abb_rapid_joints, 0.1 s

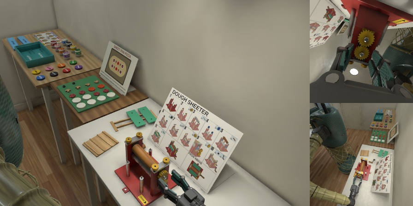R joints 93 62 49 82 10 -87 52, 666 -373 129, -23 97 0, -97 -23 -1, 54. Torso joints 719. Base. Camera 341 -882 913, 36 73 -58, 91 -42 3
MoveAbsJ [93.1,62.2,49.2,81.7,9.9,-87.3,52.4], vmax, fine, tool0;
g_MoveTo 53.8;
Set_torso [719.2];
Set_base [0.0,0.0,0.0];

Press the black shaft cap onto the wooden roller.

MoveAbsJ [94.7,62.4,49.4,79.4,9.8,-89.8,54.5], vmax, fine, tool0;
Set_torso [717.5];
Set_base [-0.1,0.1,0.0];
